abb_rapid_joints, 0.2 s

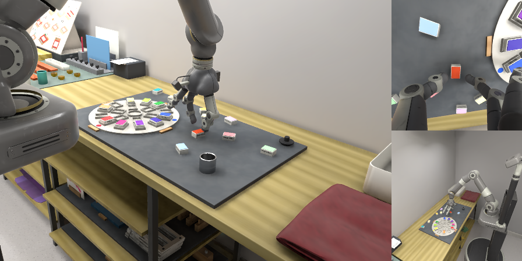R joints 20 37 16 108 -22 39 -82, 595 -48 65, 6 5 -100, 26 96 7, 39, tips 0 -32 176, 30 123 159, 0 30 178, -30 125 157. Torso joints 781. Base. Camera -212 -668 492, 72 56 -41, 63 -77 4
MoveAbsJ [20.2,37.3,16.5,107.9,-21.9,38.9,-82.2], vmax, fine, tool0;
g_MoveTo 38.7;
Set_thumb [0.0,-32.3,175.7];
Set_index [30.3,122.5,159.0];
Set_middle [0.0,29.7,178.2];
Set_ring [-30.3,124.6,157.2];
Set_torso [780.8];
Set_base [0.0,0.0,0.0];

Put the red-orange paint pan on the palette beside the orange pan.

MoveAbsJ [19.8,38.9,15.9,107.8,-22.0,37.2,-81.3], vmax, fine, tool0;
g_MoveTo 29.6;
Set_thumb [0.0,-27.2,175.7];
Set_index [30.3,125.1,156.5];
Set_middle [0.0,24.7,178.1];
Set_ring [-30.3,124.6,157.4];
Set_base [0.1,0.0,0.0];
